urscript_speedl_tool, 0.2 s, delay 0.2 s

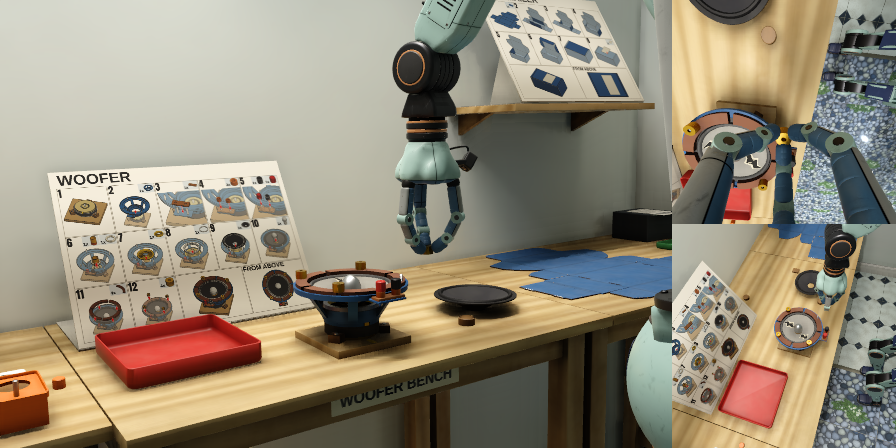R 130 168 995, 0 100 1, 14 1 -99, 11, tips 0 -13 147, 11 7 146, -13 7 147. Base. Camera 321, 0 14 99, 100 3 0

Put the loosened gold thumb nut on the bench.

speedl(in_tool([0.069, -0.016, 0.150, 0.00, -0.01, 1.97]), a=5)
rq_move(255)
set_thumb([0.000, 0.000, 0.000])
set_index([0.000, 0.000, 0.000])
set_middle([0.000, 0.000, 0.000])
set_base([0.000, 0.000, 0.00])
